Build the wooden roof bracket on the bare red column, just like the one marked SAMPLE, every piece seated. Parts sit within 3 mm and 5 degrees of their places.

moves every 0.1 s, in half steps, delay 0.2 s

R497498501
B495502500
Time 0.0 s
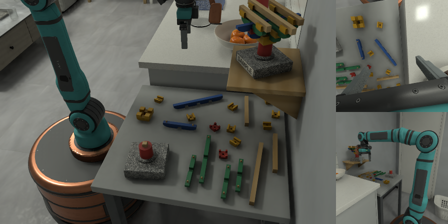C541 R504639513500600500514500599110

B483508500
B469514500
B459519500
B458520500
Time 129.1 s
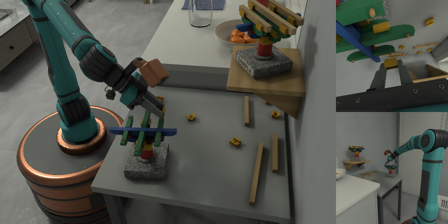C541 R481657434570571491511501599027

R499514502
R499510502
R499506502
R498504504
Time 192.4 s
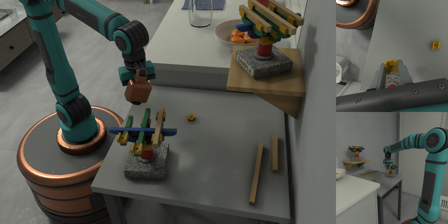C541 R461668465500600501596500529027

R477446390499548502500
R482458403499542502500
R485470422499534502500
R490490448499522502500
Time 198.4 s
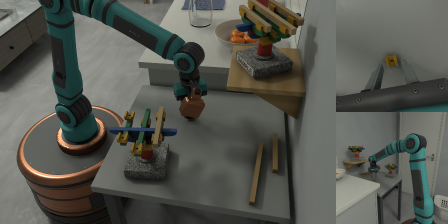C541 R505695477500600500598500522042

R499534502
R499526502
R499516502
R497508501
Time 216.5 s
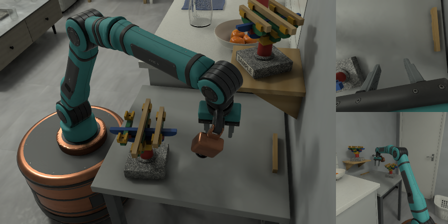C541 R526671420505596526598500480055

R625562503518506494500
R622562508518506494500
R619562516515504495500
R605556529512504497500
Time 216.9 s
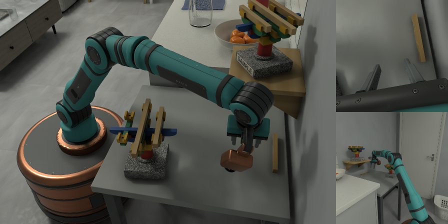C541 R549683419508593536597500477055

R589550540
R562536544505502498500
R540524543
R518514529
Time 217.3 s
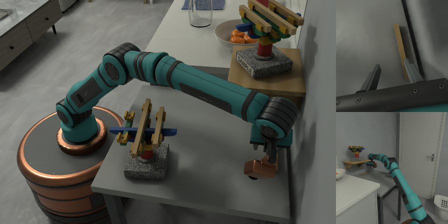C541 R563691423510591541597501475055

hold
hold
hold
hold
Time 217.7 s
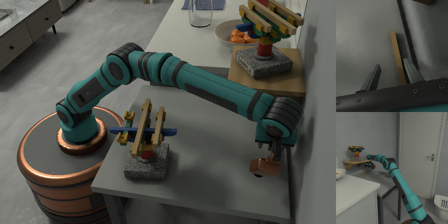C541 R567694427510591541597500475055

R501512503
R503524503
R503534503501500498500
R500534504
R498524504
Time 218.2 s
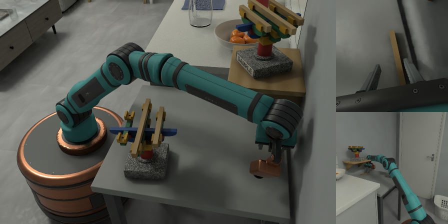C541 R567696428510590541597500475055

R497516501
hold
hold
hold
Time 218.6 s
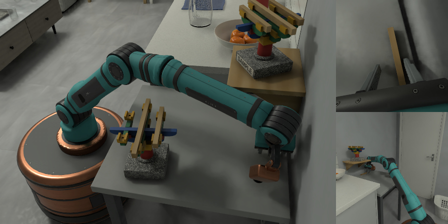C541 R568701428511590542597500475055

R498496504500500500460
R498496504500500500460
R498496504500500500460
R499496502498500499478
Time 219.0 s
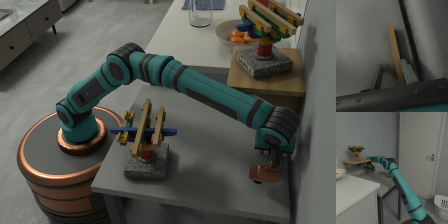C541 R568701428511590542597500475032

hold
hold
R499496502500500500500
R497486501
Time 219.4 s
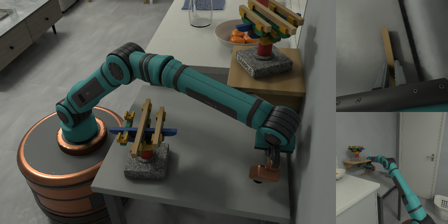C541 R568701428511590541597499475013

R497474501
R497458503
R498450504
R498460504
hold
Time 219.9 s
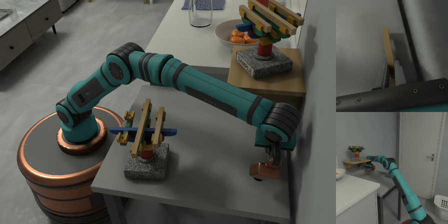C541 R567697428511590541597500475013

hold
hold
hold
R490488487
R479478474501500498500
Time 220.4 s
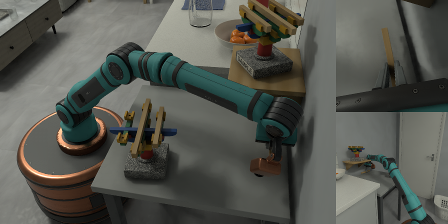C541 R567694428511590542597500475013

R452464460
R425450457503498499500
R398438463
R383432474500496500500
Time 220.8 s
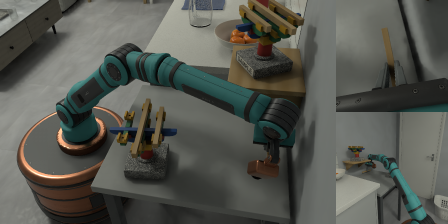C541 R563691423512590542597499475013

R375430486500494500500
R372430496
R371430502499494502500
R372430505497494501500
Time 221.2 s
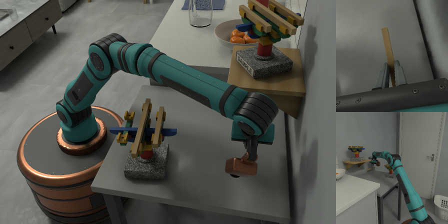C541 R542679419511590543597499478013

R371430506497492501500
R369432507
R369434507499494502500
R369434507499494502500
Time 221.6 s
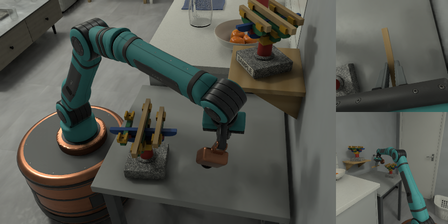C541 R525670420510590542598499481013

R371436508497494501500
R368438509497494501500
R365442510497494501500
R362450509500494500500
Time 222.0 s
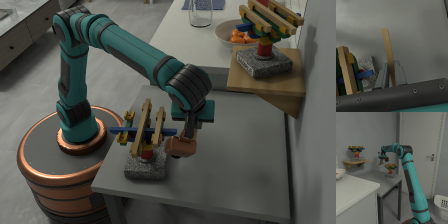C541 R504660421508590542599499484013

R359460510500494500500
R357472509500494500500
R359482510500494500500
R365490510
